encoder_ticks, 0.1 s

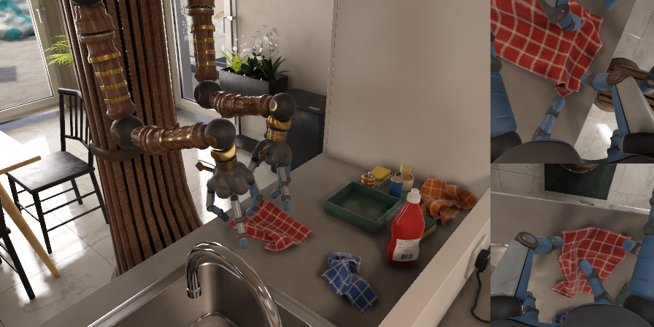R joints -3 5 4 104 10 -108 -44, 574 -202 958, 2 17 -98, 69 71 14, 50, tips 0 -35 179, 146 0 157, 0 35 179, -143 0 160. L joints -57 16 42 94 7 -102 77, 575 -61 957, -3 -31 -95, -51 -82 28, 50, tips 0 35 179, 146 0 157, 0 -35 179, -146 0 158. Torso joints 602. Base. Camera 1223 -991 1686, -54 69 -48, 80 60 -3
2013,2110,2097,3233,2161,814,1543,50,0,-35,179,146,0,157,0,35,179,-143,0,160,1398,2227,2524,3115,2132,887,2925,50,0,35,179,146,0,157,0,-35,179,-146,0,158,602,0,0,2048

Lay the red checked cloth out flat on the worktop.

2017,2117,2100,3255,2162,785,1542,50,0,-35,179,146,0,157,0,35,179,-147,0,157,1384,2236,2547,3139,2122,856,2918,50,0,35,178,146,0,157,0,-34,179,-146,0,158,602,0,0,2048
